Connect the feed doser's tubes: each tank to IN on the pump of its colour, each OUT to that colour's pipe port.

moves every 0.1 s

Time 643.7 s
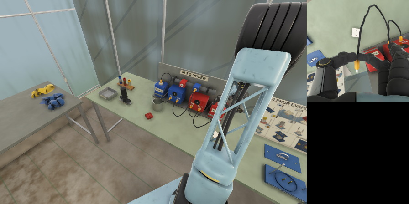C541 R618651405496600501446497584000t500486658i530594676m500507661r470595676e561521327 E477541

R448484540499488501500
R449489542499488501500
R449494543499488501500
R448499544499488501500
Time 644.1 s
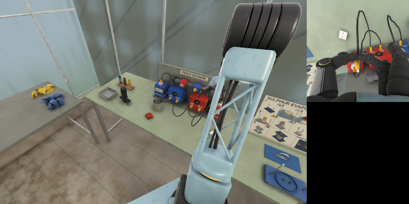C541 R597646422496600498432498574000t500486658i530594676m500507661r470595676e555522332 E477541

R448503543499488501500
R447507542499489501500e485513528
R447509540499490501500
R447512539499490500500
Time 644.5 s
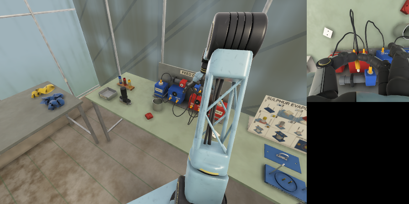C541 R575648439495600495422499562000t500486658i530594676m500507661r470595676e549528343 E477541

R448515539499491500500
R449516540500492500500
R452517540500493501500
R462515538500495501500
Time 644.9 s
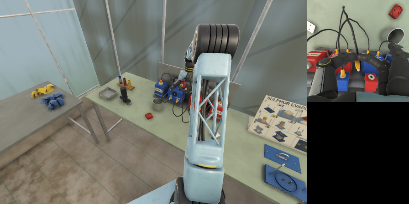C541 R555654455496600493415500552000t500486658i530594676m500507661r470595676e543537356 E477541

R473514536500497500500
R488509532
R498505526
R503502515
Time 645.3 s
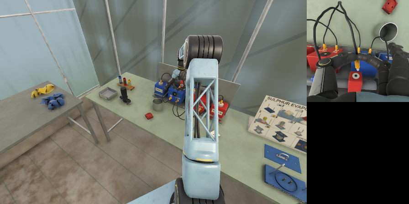C541 R548658469497600492413501550000t500486658i530594676m500507661r470595676e541547367 E477541

hold
hold
hold
hold
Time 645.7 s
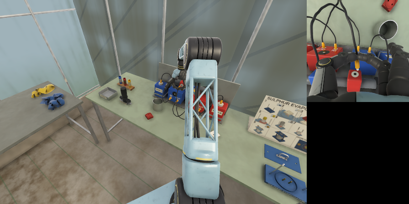C541 R548659470496600493413500550000t500486658i530594676m500507661r470595676e541548368 E477541

hold
hold
R501500504503507499500
R503500508504513498500
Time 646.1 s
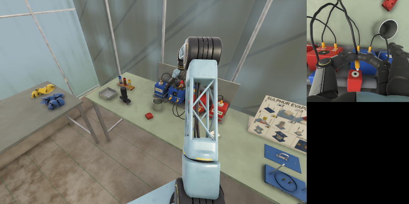C541 R548659471496600495415500553000t500486658i530594676m500507661r470595676e541547367 E477541

R503499508504512498500
R502500507502508498500
R503502505501504499500
R503504504
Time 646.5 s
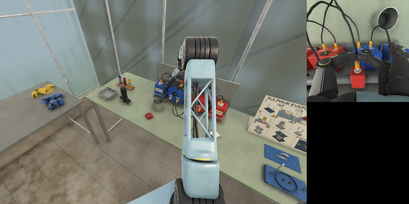C541 R550659474498600498423500563000t500486658i530594676m500507661r470595676e539548368 E477541

R503504503
R503503503
R502501503
R502500503
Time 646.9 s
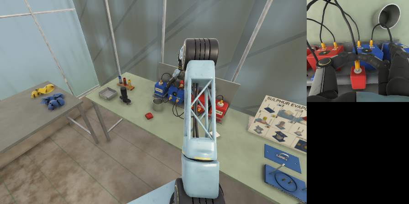C541 R551660475498600499423500563000t500486658i530594676m500507661r470595676e540549369 E477541

hold
R501500501
hold
hold
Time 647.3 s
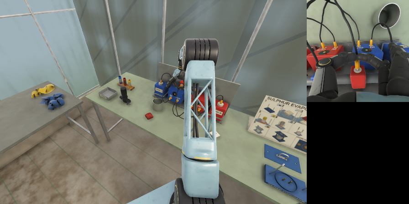C541 R551660476498600499423500563000t500486658i530594676m500507661r470595676e540549370 E477541

hold
R500499501
R501499502
R503499504
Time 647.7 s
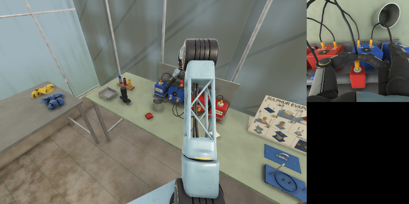C541 R551660476498600499423500563000t500486658i530594676m500507661r470595676e540549370 E477541

R505500505
R505500505t500523483
R505500505
R506499506
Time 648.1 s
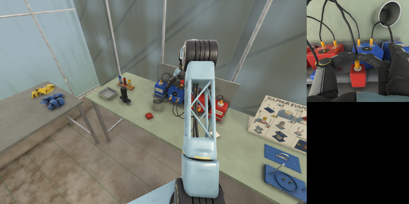C541 R552660477498600498423500563000t500486658i530594676m500507661r470595676e541551371 E477541

R507500507
R508500508
R509499509
R509499508
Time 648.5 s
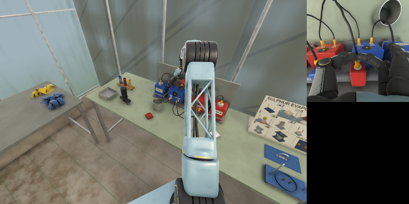C541 R553660479498600498423500563000t500486658i530594676m500507661r470595676e542552372 E477541

R510499509
R512499510m500464469
R514499511
R502501501 B500500500
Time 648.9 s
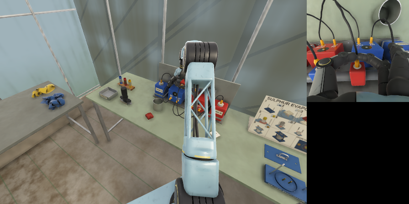C541 R554660480498600498423500563000t500486658i530594676m500507661r470595676e542553373 E477541

R501501500t500522484m500466471
Rt500522485i500502499m500467473r500501500
Rm500466472
Rt500522484m500466471
Rt500523484
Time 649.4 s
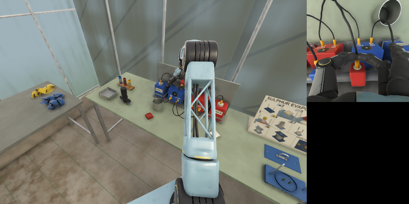C541 R553660478498600499423500563000t500486659i530596676m500507661r470596676e541552372 E477541

R504499501t500523483m500465469
R503499499m500464469
R501499498t500524482i500499500m500464468r500499500
hold
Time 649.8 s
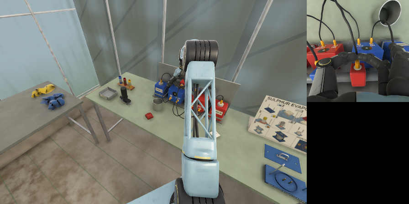C541 R553660477498600499423500563000t500486659i530595676m500507661r470595676e541551371 E477541

hold
R501500499
Rt500518487i500506498m500471476r500506497
R500500499t500504494i500515492m500491490r500518490
Rt500492499i500522487m500511498r500522487
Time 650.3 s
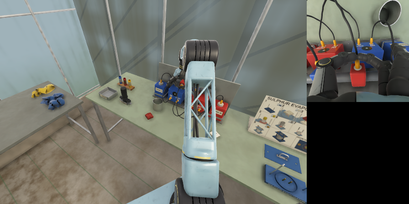C541 R553660477498600499423500563000t500485658i530604672m500508660r470605671e541551371 E477541

Rt500489500i500520486m500516499r500521486
R499498499t500488501i500515489m500518501r500515488
R498493497t500493501i500510492m500510501
R496488495t500497500m500503500r500505496
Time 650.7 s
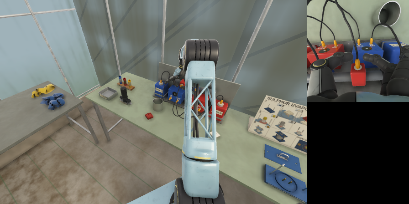C541 R552659476498600499423500563026t500475658i530623658m500524660r470623658e541550370 E477541

R493482490m500499500
R491479485
R488477477t500501500
R487477470
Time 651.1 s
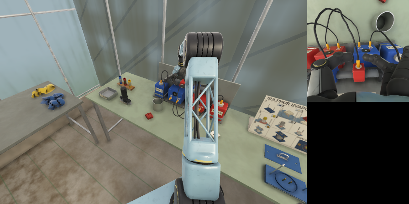C541 R548650469498600499423499563025t500475658i530624657m500523660r470624657e539543363 E477541

R486477466r500501499
R484475466
R478475469
R474476473
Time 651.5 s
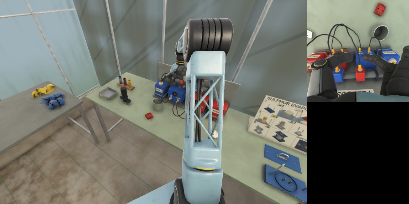C541 R540640456498600500422499563024t500475657i530624657m500523660r470625657e535531350 E477541

R475480477
R481483479
R487486482
R491488486
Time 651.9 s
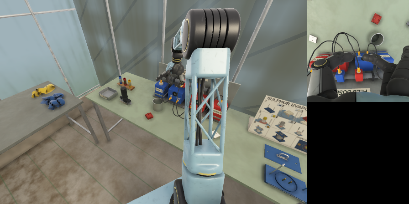C541 R534634449499600499422499563024t500475657i530624657m500523660r470625656e533525341 E477541

R495493492
hold
hold
hold
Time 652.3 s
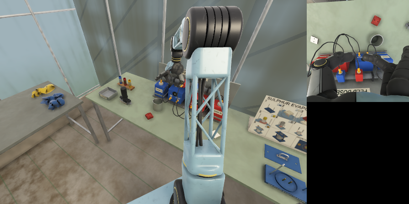C541 R533633447499600499423500563024t500475657i530624657m500523660r470625656e532524339 E477541

hold
hold
hold
hold
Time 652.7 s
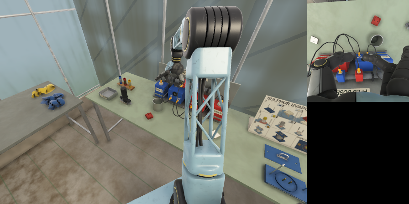C541 R533633447498600499423500563024t500475657i530624657m500523660r470625656e532524339 E477541

hold
hold
hold
hold
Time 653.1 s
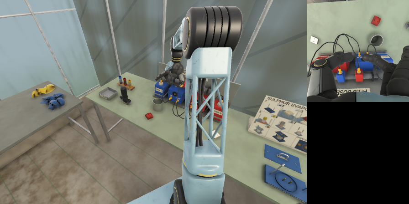C541 R533633447498600499423500563024t500475657i530624657m500523660r470625656e532524339 E477541

done
